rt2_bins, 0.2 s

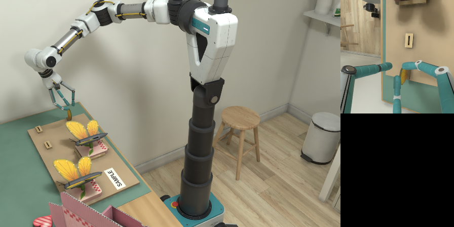R 500 -432 143, -36 -3 -93, 86 -39 -32, 23, tips 0 -18 200, 15 9 199, -15 9 199. Base. Camera 762 997 1027, -42 -72 -55, -87 49 4

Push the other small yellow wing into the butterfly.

0 127 118 126 118 116 151 221 128 128 128 128 128 128 128 128 128 128 128 128
